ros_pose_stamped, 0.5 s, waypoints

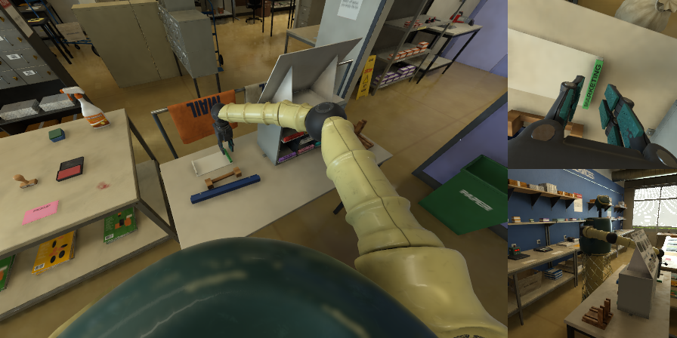R 804 259 71, 0 0 -100, 57 -82 0, 38. Base. Head 8 51. Camera 125 10 767, 62 8 -78, 14 -99 0
pose: {position: {x: 0.8042, y: 0.2589, z: 0.0706}, orientation: {x: 0.954, y: 0.301, z: 0.000, w: 0.001}}
gripper: {position: 0.0381}
base: {forward: 0.0000, left: 0.0000, turn_left: 0.000}
head: {pan: 0.136, tilt: 0.897}

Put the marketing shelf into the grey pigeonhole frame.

pose: {position: {x: 0.8043, y: 0.2580, z: 0.0234}, orientation: {x: 0.952, y: 0.305, z: 0.000, w: 0.001}}
gripper: {position: 0.0301}
head: {pan: 0.138, tilt: 0.897}
